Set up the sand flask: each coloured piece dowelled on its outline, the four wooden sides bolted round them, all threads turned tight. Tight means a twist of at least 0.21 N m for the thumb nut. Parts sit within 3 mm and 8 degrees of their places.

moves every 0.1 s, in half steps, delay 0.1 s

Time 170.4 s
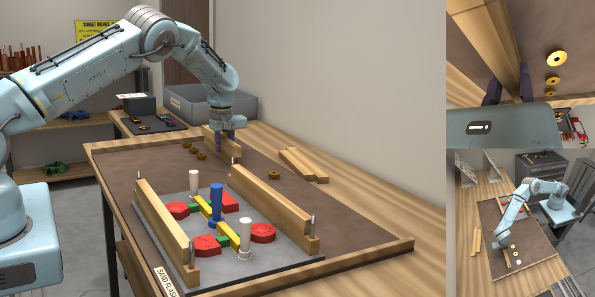C519 R496607550499600500409499459028e458519487

hold
hold
hold
hold
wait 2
R500480490500502500500
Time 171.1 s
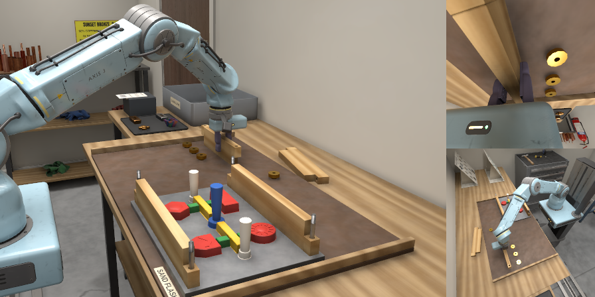C519 R496607550500600500409500459019e458518487

R500460480500506500500
R502442462500512500500
R505430446500516500500
R505418427500522502500
R505416417500528502500
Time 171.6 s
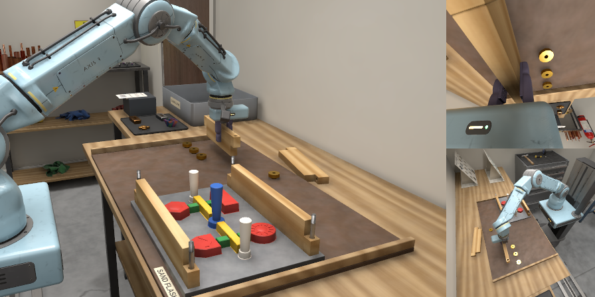C519 R496595542500600500406500467019e456507480

R506428405500532500500
R506442393498534500500e479432424
R508464387500536502500
R510484384500538502500
R509494379500540500500
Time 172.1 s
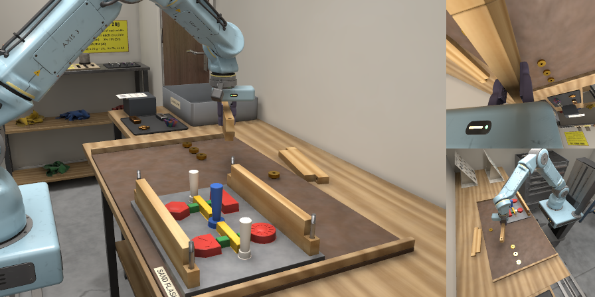C519 R498578515500600500400500497019e450488461

R508498377500540500500
R508500377500542500500
R509500379498542500500
R510500377498542500500
R509500381500540500500
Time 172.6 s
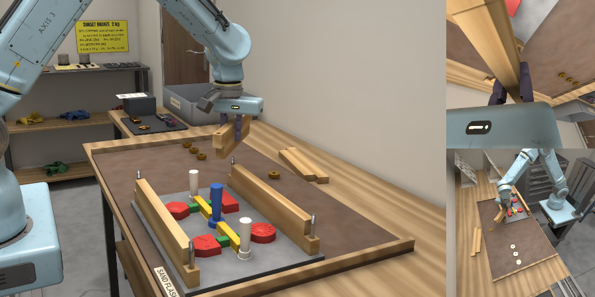C519 R500577481500600500407500536019e444478444

R509500379500540502500
R507498379500540502500
R508498377500538500500
R510500377500536500500
R509500379500536500500
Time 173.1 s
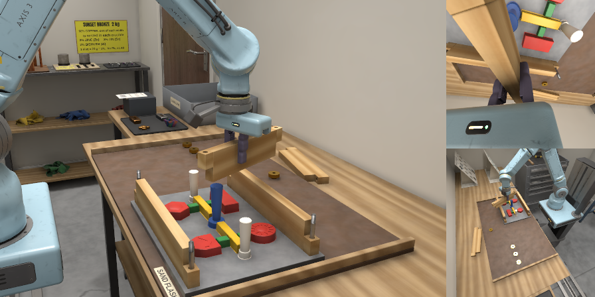C519 R502577447499600500427499568019e441474431

R509500381500534500500
R507504381498532500500
R508512383498528500500
R508526406500522500500
R504538431500516500500
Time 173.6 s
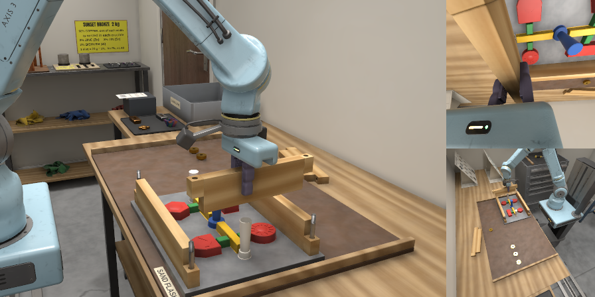C519 R504578414499600500452500588019e441475419

R502540460500510500500
R502532482
R501518494
hold
hold
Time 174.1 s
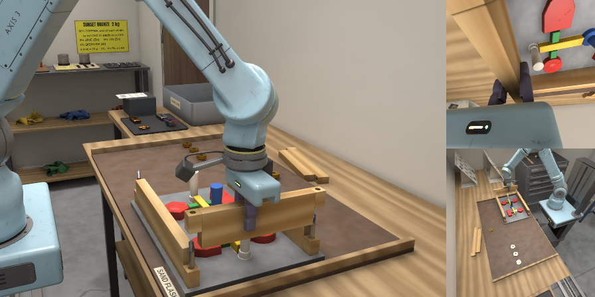C519 R505587404499600501459499591019e447479414

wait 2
R498500500
R496500499500500498500
R496504499
R498508500
R500510500
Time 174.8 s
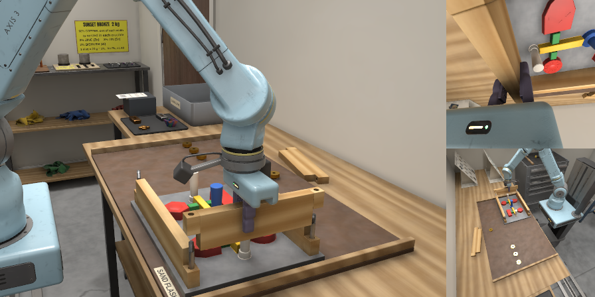C519 R504588404500600501459499591019e446479414

R500510500
R500510500
R500510500
R500510500
R500510500
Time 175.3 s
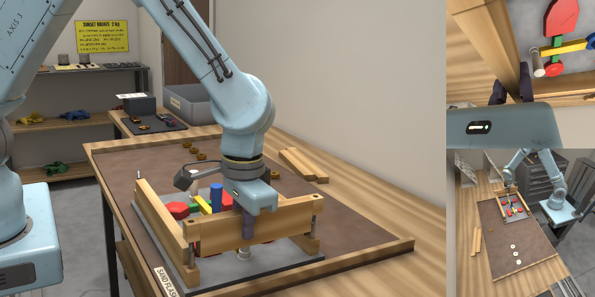C519 R504591404500600501459499591019e448480413

R500510500
hold
hold
hold
R500500500
R498504500505500497500
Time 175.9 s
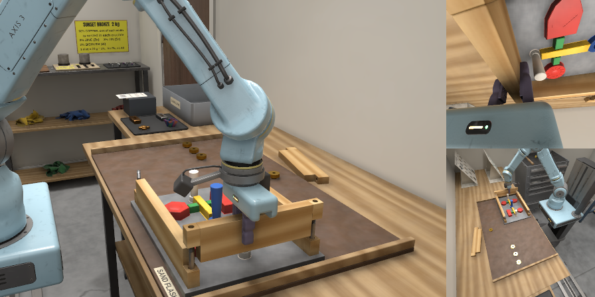C519 R504593404500600501459499591019e449481413

R498506500
R500508498502500498500
R500510500
R500508500
R500506500
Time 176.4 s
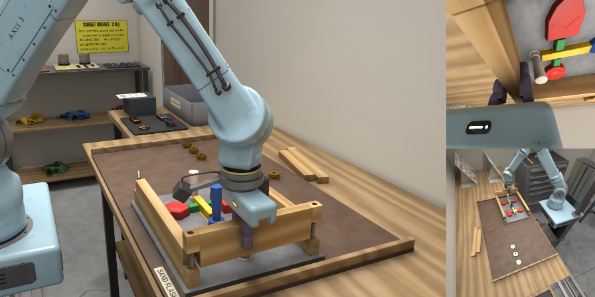C519 R504595404501600503459498591019e450482411

R500508500
R500508500
R500508500
R500506500
R500504500
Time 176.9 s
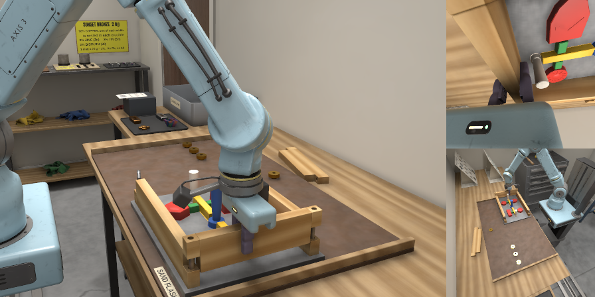C519 R504597404501600503459498591019e451483411

hold
hold
R500508500
R500518500
R500522500498500502500
